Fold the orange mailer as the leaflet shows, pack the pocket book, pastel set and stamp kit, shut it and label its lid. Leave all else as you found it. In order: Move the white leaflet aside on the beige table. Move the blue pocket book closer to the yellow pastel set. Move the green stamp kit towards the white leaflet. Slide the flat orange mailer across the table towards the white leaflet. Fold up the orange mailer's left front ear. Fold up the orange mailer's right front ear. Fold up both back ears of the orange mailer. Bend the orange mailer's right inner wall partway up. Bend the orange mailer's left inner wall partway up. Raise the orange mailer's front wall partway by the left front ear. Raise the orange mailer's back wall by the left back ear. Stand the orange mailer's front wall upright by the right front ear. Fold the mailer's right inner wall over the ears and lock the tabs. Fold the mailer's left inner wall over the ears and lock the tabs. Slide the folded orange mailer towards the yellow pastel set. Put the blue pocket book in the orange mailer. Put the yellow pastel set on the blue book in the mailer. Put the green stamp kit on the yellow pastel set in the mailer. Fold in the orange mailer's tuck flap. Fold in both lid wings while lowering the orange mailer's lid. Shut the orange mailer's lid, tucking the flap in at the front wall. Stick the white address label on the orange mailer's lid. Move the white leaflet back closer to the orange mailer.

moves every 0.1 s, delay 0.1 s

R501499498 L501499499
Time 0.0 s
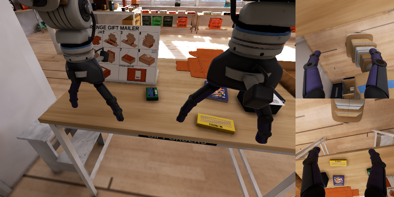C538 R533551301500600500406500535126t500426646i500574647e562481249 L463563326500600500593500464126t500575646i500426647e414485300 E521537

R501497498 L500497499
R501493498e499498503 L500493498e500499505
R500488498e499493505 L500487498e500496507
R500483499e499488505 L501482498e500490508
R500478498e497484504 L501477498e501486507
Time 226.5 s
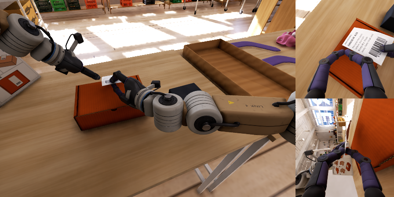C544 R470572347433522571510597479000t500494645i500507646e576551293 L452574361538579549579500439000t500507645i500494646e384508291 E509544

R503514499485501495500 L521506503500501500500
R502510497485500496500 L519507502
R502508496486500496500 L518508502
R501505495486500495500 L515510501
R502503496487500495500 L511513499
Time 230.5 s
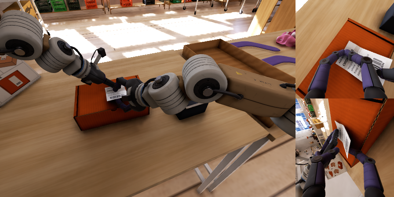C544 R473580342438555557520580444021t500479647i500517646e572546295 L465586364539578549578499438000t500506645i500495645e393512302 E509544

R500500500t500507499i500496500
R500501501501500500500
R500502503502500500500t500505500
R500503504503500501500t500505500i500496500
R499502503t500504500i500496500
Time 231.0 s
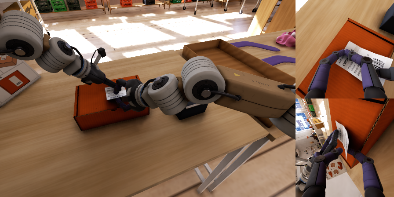C544 R473581343438554557520581445009t500487646i500513646e571546295 L465586364539578549579499438000t500506645i500495645e393512302 E509544

R500500501t500505500
Rt500505500i500496500
Rt500505500i500496500
Rt500503500i500496500
Rt500499500i500495500
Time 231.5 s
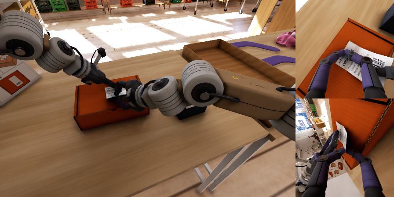C544 R473581344438553558519582446000t500494646i500509647e572547294 L465586364539578549579499438000t500506645i500495645e393512302 E509544

Rt500503499i500496499
Rt500507497i500492496
Rt500509496i500492496
Rt500509496i500490495
hold
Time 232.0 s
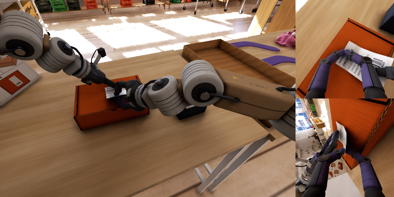C544 R473581344438553558519582446000t500494646i500508647e572547294 L465586364539578549579499438000t500506645i500495645e393512302 E509544

R501499499501500500500 L498503498
R501498499t500507497 L496495498
R501495499504500501500 L492487498e498491495
R500491498508500502500 L488480499e493490491
R500489498511500503500 L485479499e491492490
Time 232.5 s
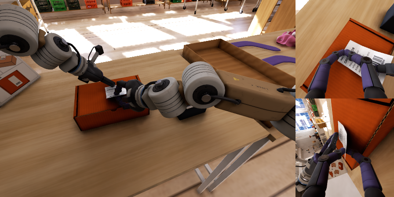C544 R473581343437550560519584449000t500495646i500508646e573548294 L462583363538579548579500438000t500505645i500495646e393511300 E509544

R500488501512500504500 L482481499
R499488505513500505500 L482483500
R498488508514500505500 L482485501
R497490513512500504500 L486488502
R496494519507500503500 L491492502t500485492i500523487
